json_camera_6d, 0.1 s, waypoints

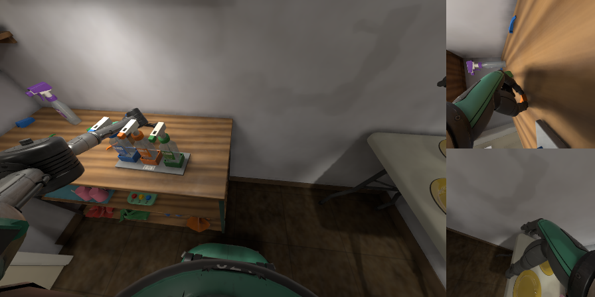R 545 -123 338, 1 62 78, 28 -75 60, 96, tips 15 -12 123, 21 106 124, 4 106 125, -13 107 122, -28 104 102. L -503 -30 712, -55 79 29, 62 61 -49, 7, tips 15 -31 125, 15 -62 126, 6 -44 74, -10 -40 66, -21 -39 60. Base. Camera 545, -1 -62 -78
{"right": {"position": [0.545, -0.123, 0.338], "rotation": [-0.961, -0.210, 0.181, 0.277, -0.752, 0.598], "gripper": 0.096, "thumb": [0.015, -0.012, 0.123], "index": [0.021, 0.106, 0.124], "middle": [0.004, 0.106, 0.125], "ring": [-0.013, 0.107, 0.122], "little": [-0.028, 0.104, 0.102]}, "left": {"position": [-0.503, -0.030, 0.712], "rotation": [0.561, 0.088, 0.823, 0.623, 0.611, -0.489], "gripper": 0.007, "thumb": [0.015, -0.031, 0.125], "index": [0.015, -0.062, 0.126], "middle": [0.006, -0.044, 0.074], "ring": [-0.010, -0.040, 0.066], "little": [-0.021, -0.039, 0.060]}, "base": [0.000, 0.000, 0.000]}

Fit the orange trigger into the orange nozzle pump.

{"right": {"position": [0.545, -0.123, 0.339], "rotation": [-0.961, -0.210, 0.182, 0.277, -0.754, 0.596], "gripper": 0.096, "thumb": [0.015, -0.012, 0.123], "index": [0.021, 0.106, 0.124], "middle": [0.004, 0.106, 0.125], "ring": [-0.013, 0.107, 0.122], "little": [-0.028, 0.104, 0.102]}, "left": {"position": [-0.503, -0.030, 0.712], "rotation": [0.557, 0.084, 0.826, 0.629, 0.606, -0.486], "gripper": 0.000, "thumb": [0.016, -0.042, 0.122], "index": [0.017, -0.051, 0.122], "middle": [0.006, -0.044, 0.071], "ring": [-0.010, -0.040, 0.063], "little": [-0.021, -0.039, 0.057]}, "base": [0.000, 0.000, 0.000]}
